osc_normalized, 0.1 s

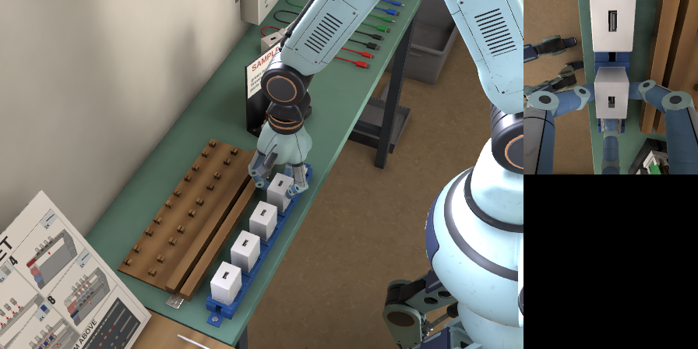R 362 26 71, 1 6 -100, 74 -67 -4, 32, tips 0 -24 146, 23 13 146, -19 11 145. Base. Camera 215 805 1031, 15 -63 -76, -97 -23 0

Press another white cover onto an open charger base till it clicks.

[0.002, 0.000, -0.012, 0.000, 0.000, 0.000, 0.76, 0.000, 0.000, 0.000, 0.000, 0.000, 0.000, 0.000, 0.000, 0.000, 0.000, 0.000, 0.000]
